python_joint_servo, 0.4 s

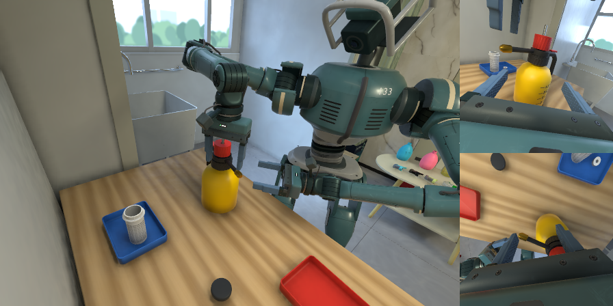R joints 131 66 -124 116 -75 87 46, 393 -313 235, 1 0 -100, -4 -100 0, 76. L joints 71 8 -115 106 -66 -29 -48, 294 -227 153, 9 -100 0, -100 -9 0, 110. Torso joints 432. Base. Camera 851 -161 534, -83 -25 -50, -33 94 7
right.servo_j([2.292, 1.160, -2.166, 2.017, -1.305, 1.524, 0.809])
right.gripper.move(0.076)
left.servo_j([1.247, 0.137, -2.002, 1.855, -1.144, -0.510, -0.830])
left.gripper.move(0.110)
torso.move(0.432)
base.move(0.000, 0.000, 0.000)

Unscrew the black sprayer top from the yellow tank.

right.servo_j([2.501, 1.398, -2.082, 2.171, -1.222, 1.822, 1.135])
left.servo_j([1.247, 0.137, -2.002, 1.855, -1.142, -0.511, -0.831])
